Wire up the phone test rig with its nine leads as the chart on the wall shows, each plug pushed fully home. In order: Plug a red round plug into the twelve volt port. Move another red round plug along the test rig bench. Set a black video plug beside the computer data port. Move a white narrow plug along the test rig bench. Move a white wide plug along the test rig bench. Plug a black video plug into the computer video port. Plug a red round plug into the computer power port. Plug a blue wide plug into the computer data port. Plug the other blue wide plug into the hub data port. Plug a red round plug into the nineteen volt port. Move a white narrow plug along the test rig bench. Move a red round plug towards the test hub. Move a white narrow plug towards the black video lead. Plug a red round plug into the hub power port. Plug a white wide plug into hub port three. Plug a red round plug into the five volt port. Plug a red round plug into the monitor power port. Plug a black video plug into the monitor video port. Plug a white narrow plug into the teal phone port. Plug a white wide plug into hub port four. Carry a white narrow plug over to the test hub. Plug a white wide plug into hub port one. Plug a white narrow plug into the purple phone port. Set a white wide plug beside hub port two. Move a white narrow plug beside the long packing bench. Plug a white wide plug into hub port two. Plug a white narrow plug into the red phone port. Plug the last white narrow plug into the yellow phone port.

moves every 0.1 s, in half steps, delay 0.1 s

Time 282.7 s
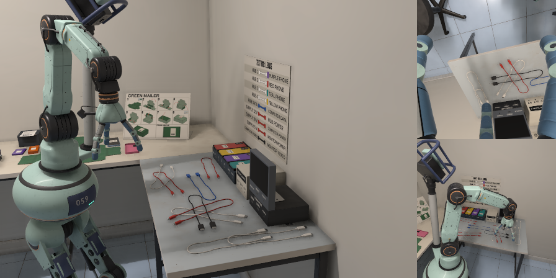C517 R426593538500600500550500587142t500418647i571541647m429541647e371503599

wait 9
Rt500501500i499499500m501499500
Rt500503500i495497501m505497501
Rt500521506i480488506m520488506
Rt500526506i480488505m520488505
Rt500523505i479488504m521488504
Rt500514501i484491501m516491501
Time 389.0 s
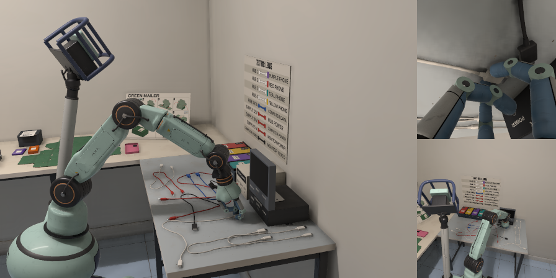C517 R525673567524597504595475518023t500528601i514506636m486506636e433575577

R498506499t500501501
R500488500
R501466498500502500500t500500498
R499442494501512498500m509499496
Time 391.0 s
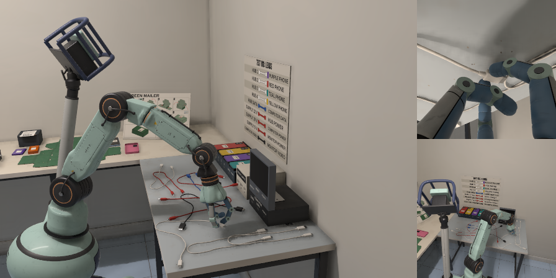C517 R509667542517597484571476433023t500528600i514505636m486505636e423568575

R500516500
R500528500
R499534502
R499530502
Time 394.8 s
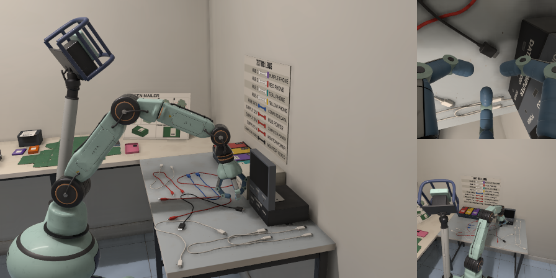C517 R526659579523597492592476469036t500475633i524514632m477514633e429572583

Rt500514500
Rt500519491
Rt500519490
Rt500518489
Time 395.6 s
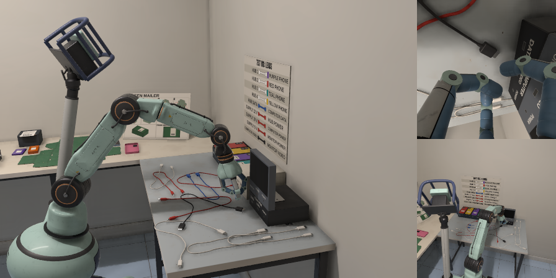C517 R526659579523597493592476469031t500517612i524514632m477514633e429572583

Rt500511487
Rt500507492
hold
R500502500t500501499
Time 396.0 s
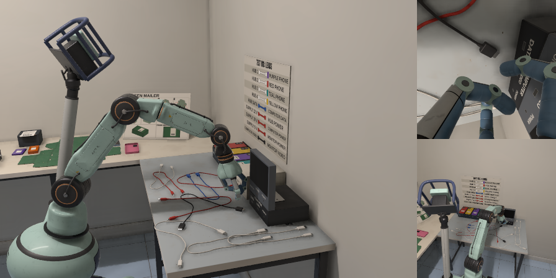C517 R526659579523597493592476469038t500527600i524514632m477514633e429572583

R500510503500502500500t500501501
R501520506500504500500
R502534511500508500500t500500502
R501546513500512500500t500500502
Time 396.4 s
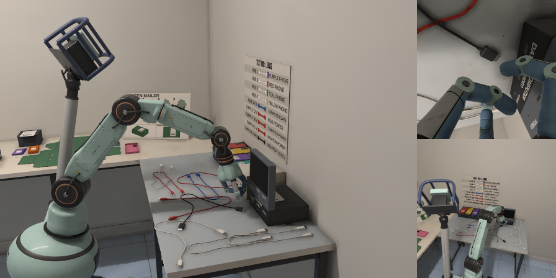C517 R526663580523597492591476466039t500528601i524514632m477514633e431574584

R502552511500512500500
R500548507500510500500
R499536504500506500500
R499526502
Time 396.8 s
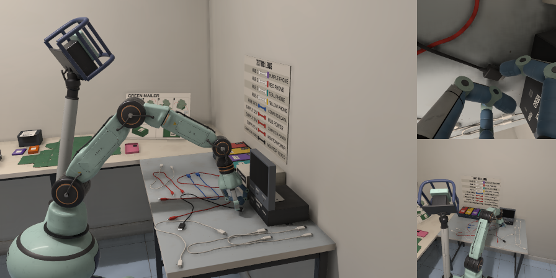C517 R527673581522597490588476459039t500528602i524514632m477514633e434577585

R500516500
R500510500
R500508500
hold
hold
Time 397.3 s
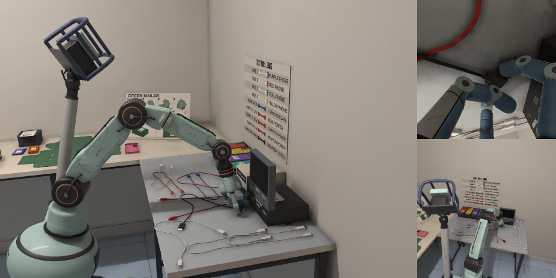C517 R527675581522597490588476459039t500528602i523514632m477514632e435577585

R499502502
R500498503
R500498503
hold
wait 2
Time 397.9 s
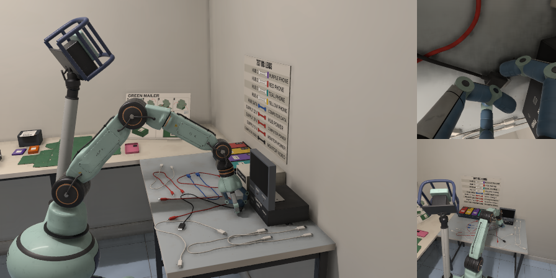C517 R527675582522597490588476459039t500528602i523514632m477514632e435577585

hold
hold
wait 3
Ri494496502m506496502
hold
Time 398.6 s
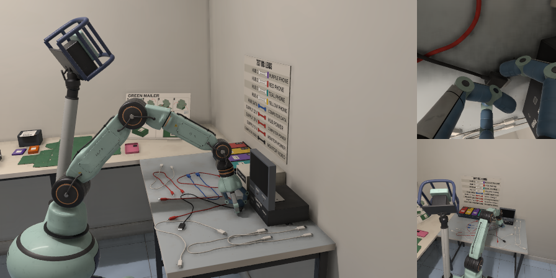C517 R527674582522597490588476459037t500528602i522513633m478513633e435577585

Ri494496502m506496502
R499502502i494496502m506495502
Ri494496502m506495502
Ri494496502m506495502
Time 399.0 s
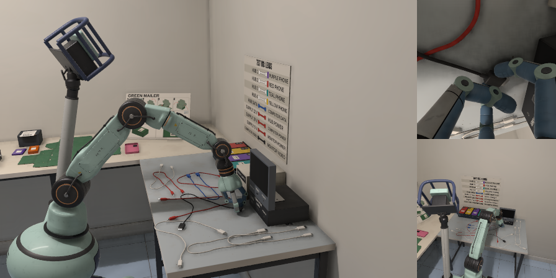C517 R527673582522597490588476459028t500528602i517509636m484509636e434577585

Ri492495500m508495500
Ri492495498
Ri492496497
hold
hold
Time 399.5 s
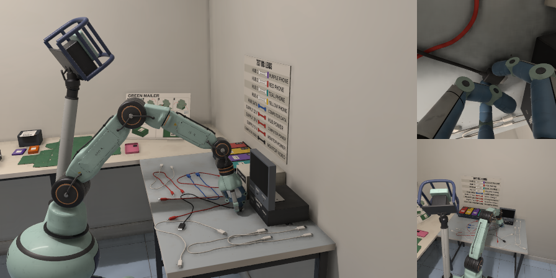C517 R527673582523597490588475459026t500528602i516508638m484507638e434577585

R500498500
R500482500500500500500t500500498
R500466500i492498497
R500458500i492499497m508498498
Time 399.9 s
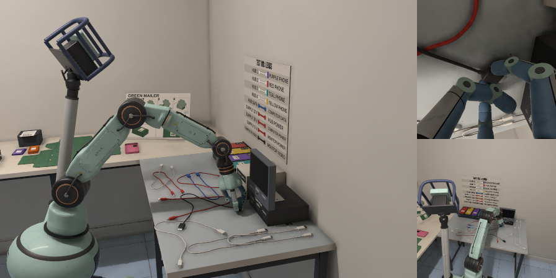C517 R527670582523597490588475459025t500528601i516506638m484505639e433575585

R500468500
R503478500m508498498
R500490500t500500501m508498498
Rm508498498
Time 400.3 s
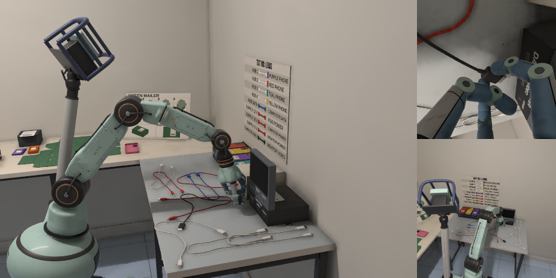C517 R527664582523597490588475459025t500528600i516506639m485504640e431574585

R500500500
hold
hold
hold
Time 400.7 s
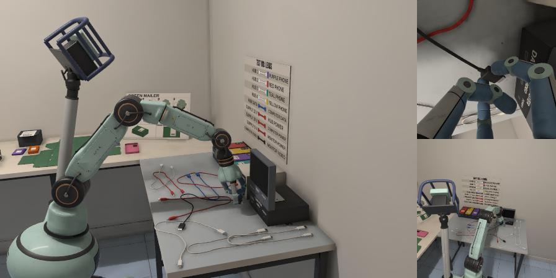C517 R527664582523597490588475459025t500528601i516506639m485503641e431574585

hold
R500484500500492500500
R503470495500484500500
R508468471500470500500
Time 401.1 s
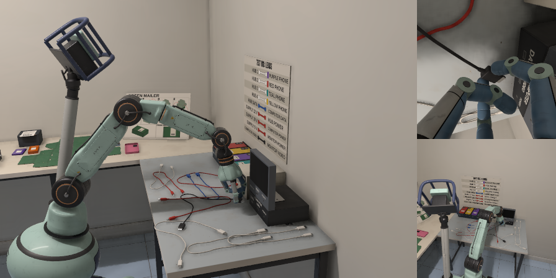C517 R527661581523597491590475465025t500528601i516506639m485503641e430573585

R516476447500458500500
R520490431500450500500
R522504428500448500500
R521512429500450500500
